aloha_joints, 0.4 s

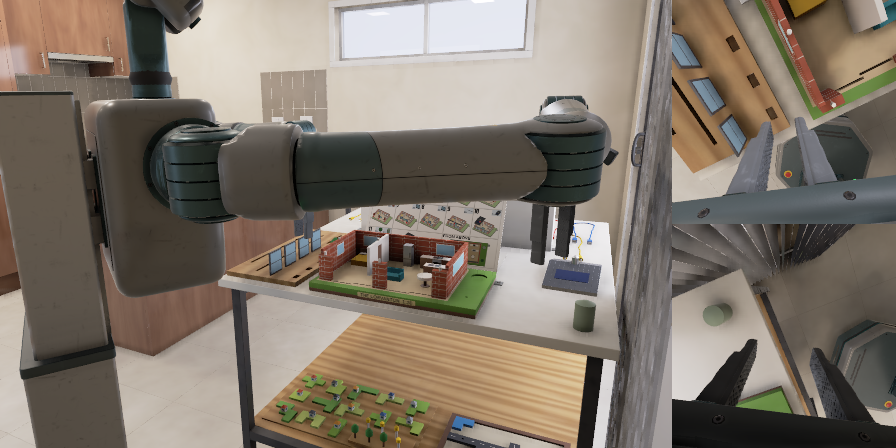R joints 92 38 -85 79 -90 97 -52, 704 -280 178, 0 0 -100, -100 -7 0, 66. L joints 84 61 -82 132 -91 93 85, 456 292 128, 1 -1 -100, 26 -97 1, 28. Torso joints 684. Base. Camera -97 -874 478, 47 85 -25, 87 -49 -2
[1.472, 1.066, -1.438, 2.298, -1.586, 1.627, 1.488, 0.22, 1.606, 0.661, -1.480, 1.384, -1.567, 1.688, -0.912, 0.51, 0.684, 0.000, 0.000, 0.000]

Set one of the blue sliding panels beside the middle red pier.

[1.364, 1.326, -1.477, 2.365, -1.680, 1.529, 1.620, 0.22, 1.601, 0.659, -1.482, 1.381, -1.570, 1.683, -0.914, 0.51, 0.687, 0.000, 0.000, 0.000]
